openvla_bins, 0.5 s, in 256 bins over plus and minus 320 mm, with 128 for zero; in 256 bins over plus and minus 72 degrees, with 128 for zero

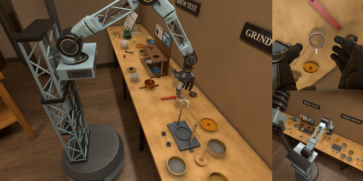R 347 2 1233, 0 77 63, 67 -47 57, 89, tips 0 -57 176, 30 55 178, 0 55 178, -30 55 178. Base. Camera 1738, 0 -77 -63

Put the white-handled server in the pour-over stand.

128 146 142 128 128 128 130 128 131 128 128 125 128 128 125 128 128 125 128 128 128 128
